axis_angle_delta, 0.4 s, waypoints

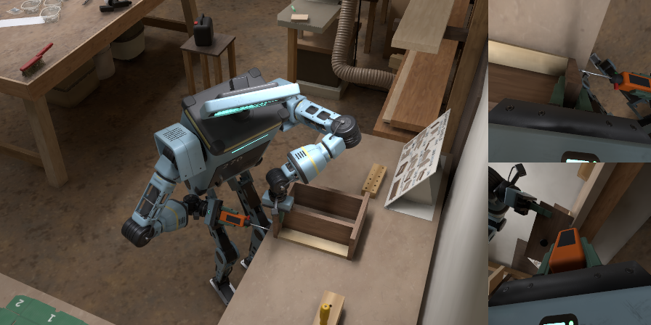R 186 -115 785, 88 47 3, 32 -55 -77, 42. L 354 -15 870, 0 0 -100, -86 -52 0, 18. Base. Camera 1323 -779 2312, -62 40 -68, 58 81 -5

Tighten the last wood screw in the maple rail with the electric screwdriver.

right position: 0.3 0.1 0.0; rotation: 0.44 -0.89 0.07 0.2; gripper: 3.2
left position: 0.0 0.0 0.0; rotation: 0.41 -0.91 0.04 0.4; gripper: 0.0
base: 0.0 0.0 0.0
